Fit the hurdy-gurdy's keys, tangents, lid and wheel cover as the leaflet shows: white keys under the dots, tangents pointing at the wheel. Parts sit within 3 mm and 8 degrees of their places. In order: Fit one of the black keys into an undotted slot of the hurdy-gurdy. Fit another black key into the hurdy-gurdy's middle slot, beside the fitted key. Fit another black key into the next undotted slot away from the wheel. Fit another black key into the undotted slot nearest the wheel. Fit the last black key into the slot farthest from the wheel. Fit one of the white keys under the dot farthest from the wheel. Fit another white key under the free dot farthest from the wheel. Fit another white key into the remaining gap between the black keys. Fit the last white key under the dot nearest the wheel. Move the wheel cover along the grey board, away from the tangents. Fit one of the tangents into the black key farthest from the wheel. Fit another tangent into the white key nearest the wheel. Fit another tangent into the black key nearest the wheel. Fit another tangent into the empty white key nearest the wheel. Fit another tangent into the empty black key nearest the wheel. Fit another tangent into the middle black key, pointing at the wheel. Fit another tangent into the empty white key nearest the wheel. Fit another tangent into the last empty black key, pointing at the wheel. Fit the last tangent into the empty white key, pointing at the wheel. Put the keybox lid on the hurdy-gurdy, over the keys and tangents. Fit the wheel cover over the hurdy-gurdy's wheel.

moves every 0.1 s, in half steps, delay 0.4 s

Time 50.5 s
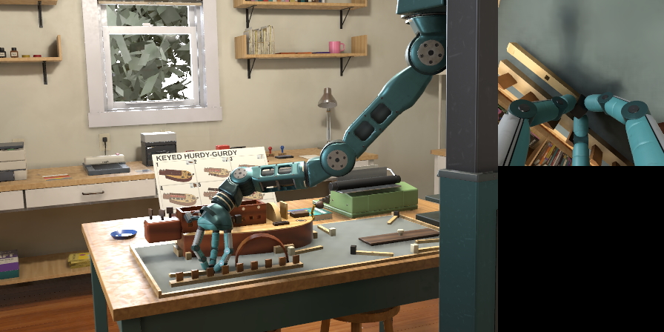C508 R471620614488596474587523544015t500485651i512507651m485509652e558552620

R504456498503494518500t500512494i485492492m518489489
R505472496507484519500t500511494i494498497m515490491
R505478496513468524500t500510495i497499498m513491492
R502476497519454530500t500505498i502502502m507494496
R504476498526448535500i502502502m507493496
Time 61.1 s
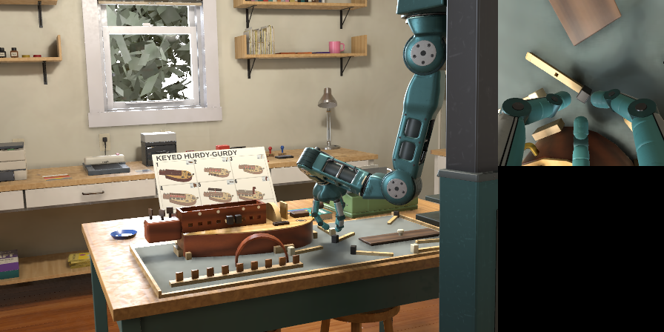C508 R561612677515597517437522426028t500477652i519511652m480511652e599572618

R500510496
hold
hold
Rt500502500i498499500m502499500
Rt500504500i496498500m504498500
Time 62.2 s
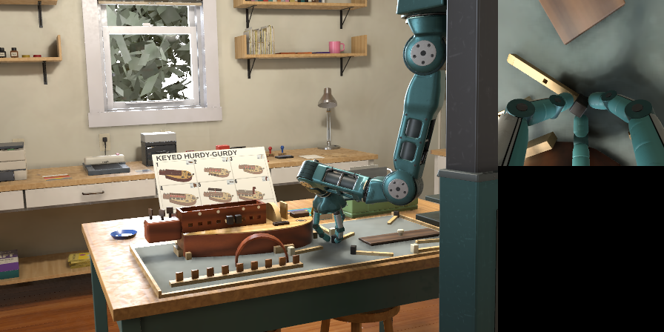C508 R561620677515597517437522426022t500481652i517510652m483510652e600572617

hold
Rt500517491
Ri477487484m523487484
R502498497502500501500i477487485m523487485
R502486497509500508500
R502470497518500513500
R503456495518498513500
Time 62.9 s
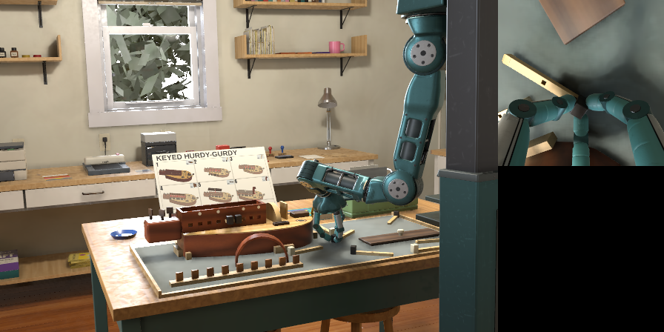C508 R561620677515597517437522426015t500485651i514508651m486508651e600572617

R503444495513494510500t500516492
R500426496509488508500
R496410495510482506500
R488408488509480505500i478488486m522488486
R479416480507480504500
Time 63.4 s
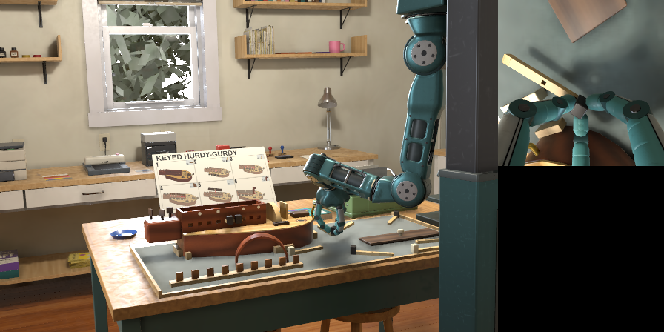C508 R561612677506596527435525428015t500484651i514508651m486508651e605573614

R466430475503478502500t500515492m521488486
R454444467500476500500i479488486
R442458460498476499500m521488487
R431472453497474501500
R417486444497468501500
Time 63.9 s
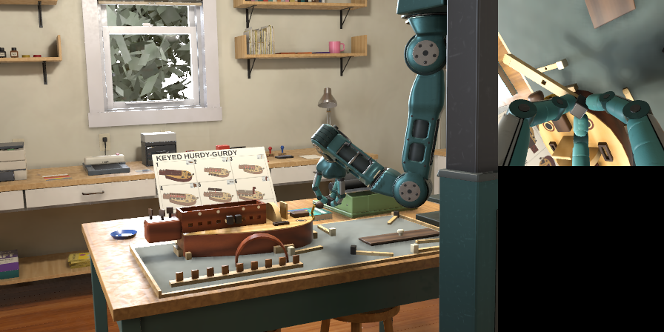C508 R557589675495594534447527420015t500484651i514508651m486508651e605573613

R406494435499462502500
R397500430498460499500
R392502427498458496500
R390500428495458492500
R390500428496460488500
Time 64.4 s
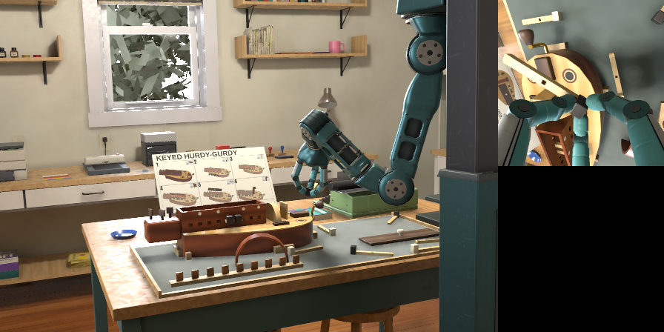C508 R538581663487594531470526408015t500484651i514508651m486508651e595571614

R390500428497462486500
R391502429497466486500
R395504431497470489500
R400506434500474493500
R417510444500482496500
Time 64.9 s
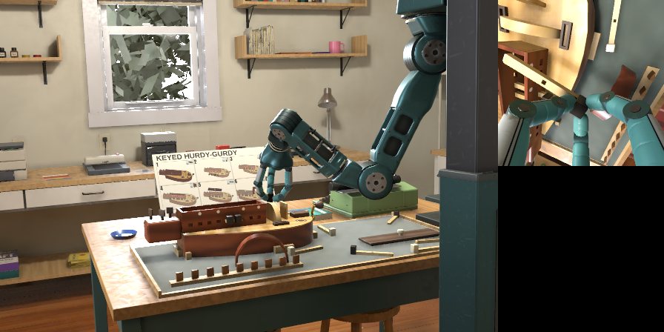C508 R509580644484596522508524403015t500484651i514508651m486508651e579566610

R436516459499490497500
R462528481498494499500
R483536501
R491532515499500497500
R492522521500500493500
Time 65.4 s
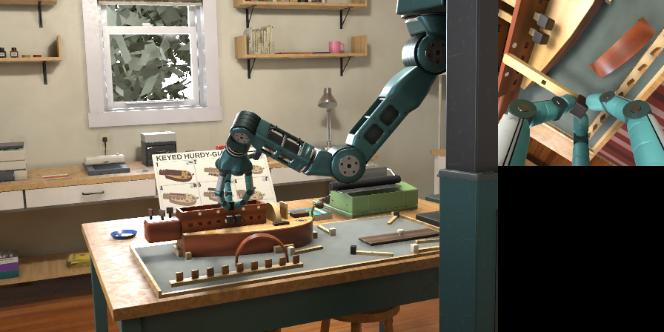C508 R483582627489598519532521408015t500484651i514508651m486508651e560554603

R496510514499500494500
hold
hold
hold
hold
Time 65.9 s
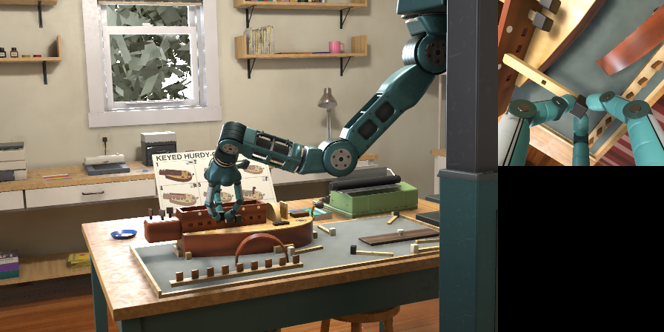C508 R478588629492598518534520408015t500484651i514508651m486508651e555550604

hold
R501524498499500497500
R502544501500498496500
R500546507499498497500i478489486m522489486
R501536510i478489486m522489486
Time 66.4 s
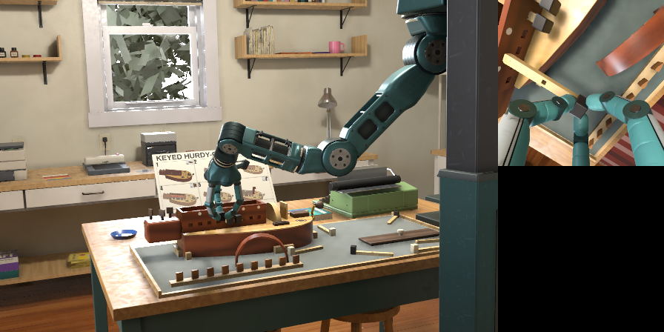C508 R478589629493598517534519408015t500484651i514508651m486508651e555550604

R500520507i478489486m522489486
Ri478489486m522489486
Ri478489486m522489486
Ri478489486m522489486
R504500498501500498500i478489486m522489486
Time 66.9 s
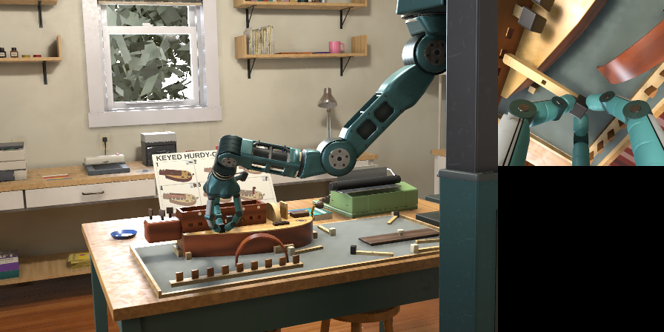C508 R478598631495598517535517408015t500484651i514508651m486508651e555550605

Ri478489486m522489486
Ri478489486m522489486
R502500501500498500500i478489486m522489486
R501500503i478489486m522489486
R501500506i478489486m522489486
R499500506i478489486m522489486
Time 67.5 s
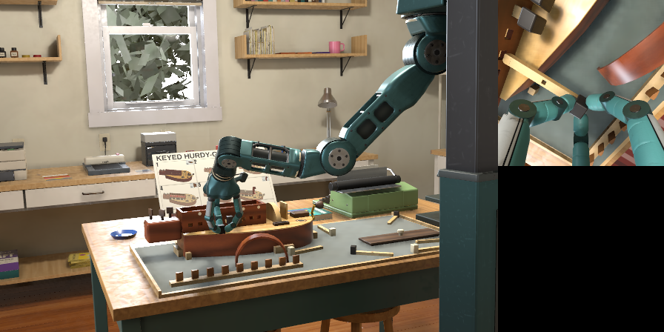C508 R478598631496598517535517408015t500484651i514508651m486508651e554550605

R498500508i478489486m522489486
R499500506i478489486m522489486
Ri478489486m522489486
Ri478489486m522489486
Ri478489486m522489486
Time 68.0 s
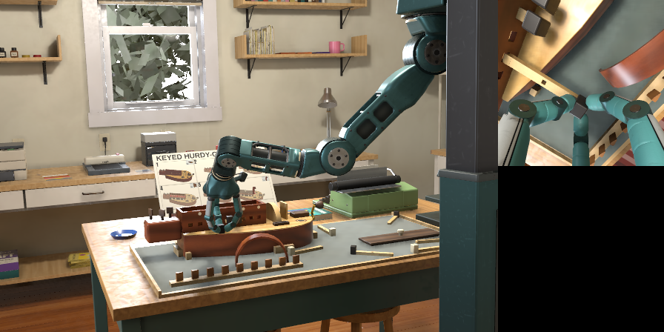C508 R477598633496599517536517408015t500484651i514508651m486508651e554549606

Ri478489486m522489486
Ri478489486m522489486
R503500499i478489486m522489486
R498500511i478489486m522489486
R493502524i478489486m522489486
R489502538t500515493i478489486m522489486
R486500545i478489486m522489486
R487498544i478489486m522489486
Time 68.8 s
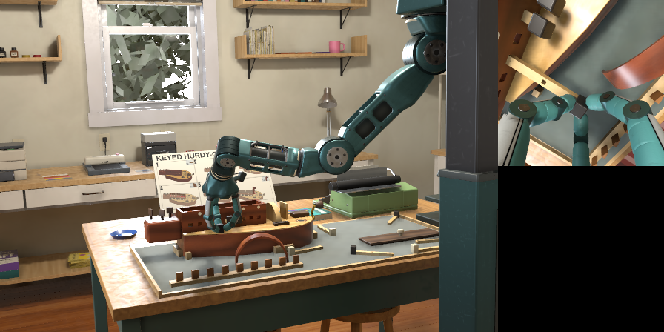C508 R477598634495599517536517408015t500484651i514508651m486508651e554549607

R491500534t500514493i478490487m522490487
R494500525i478490487m521490487
R498500518i479490487m521490487
R501500510i479490488m521490488
Rt500513494i479491488m520491488
